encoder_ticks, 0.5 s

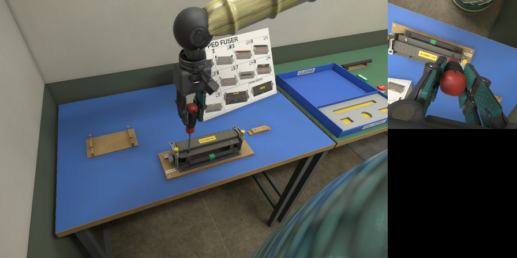R joints 125 54 51 129 -80 -71 82, 571 -223 240, 1 1 -100, 28 96 1, 31. Torso joints 703. Base. Camera 174 101 671, 55 -47 -69, -63 -78 3
3472,2663,2634,3512,1143,1244,2985,31,703,0,0,2048

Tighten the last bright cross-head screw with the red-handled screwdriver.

3440,2670,2674,3503,1139,1214,2320,22,701,0,0,2048
